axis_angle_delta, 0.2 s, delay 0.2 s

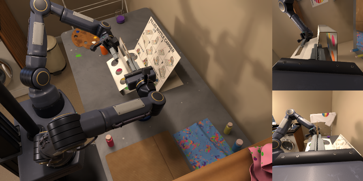R 482 -62 546, 1 100 0, 100 -1 0, 1. L 453 80 448, -1 -100 0, 38 0 -93, 1. Base. Camera 298 -717 1250, 17 58 -80, 93 -37 -8

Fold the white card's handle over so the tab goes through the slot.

right position: -1.1 0.0 -0.8; rotation: -0.09 0.73 0.68 0.4; gripper: 0.0
left position: 0.0 0.0 0.0; rotation: 0.13 -0.09 0.99 0.3; gripper: 0.0
